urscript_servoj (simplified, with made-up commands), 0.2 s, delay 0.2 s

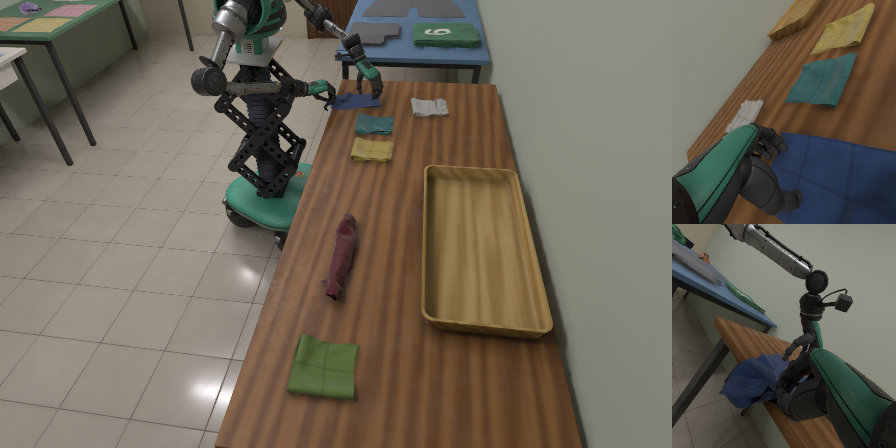R joints -27 50 -32 128 -49 -14 71, 298 -77 810, 42 32 -85, 68 51 53, 0, tips 15 45 121, 21 57 124, 4 57 124, -12 54 122, -28 55 109. L joints 41 26 -65 100 27 -61 31, 456 -23 814, -2 0 -100, -83 56 1, 60, tips 15 -10 124, 21 -84 126, 4 -85 125, -13 -84 122, -28 -87 110. Torso joints 301. Base. Camera 607 -1836 1680, -13 74 -66, 99 14 -3
right: servoj([-0.4633, 0.8734, -0.5602, 2.2332, -0.8528, -0.2402, 1.2385])
right: rq_move(255)
right: set_thumb([0.015, 0.045, 0.121])
right: set_index([0.021, 0.057, 0.124])
right: set_middle([0.004, 0.057, 0.124])
right: set_ring([-0.012, 0.054, 0.122])
right: set_little([-0.028, 0.055, 0.109])
left: servoj([0.7205, 0.4570, -1.1345, 1.7418, 0.4671, -1.0730, 0.5454])
left: rq_move(96)
left: set_thumb([0.015, -0.010, 0.124])
left: set_index([0.021, -0.084, 0.126])
left: set_middle([0.004, -0.085, 0.125])
left: set_ring([-0.013, -0.084, 0.122])
left: set_little([-0.028, -0.087, 0.110])
set_torso([0.301])
set_base([0.000, 0.000, 0.0000])

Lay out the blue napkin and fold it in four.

right: set_thumb([0.017, 0.051, 0.118])
right: set_index([0.020, 0.050, 0.122])
right: set_middle([0.004, 0.056, 0.123])
right: set_little([-0.028, 0.056, 0.109])
left: servoj([0.7033, 0.4540, -1.1428, 1.7161, 0.4470, -1.0386, 0.5429])
left: rq_move(95)
left: set_index([0.021, -0.085, 0.126])
left: set_middle([0.004, -0.084, 0.125])
set_base([0.000, 0.000, -0.0001])
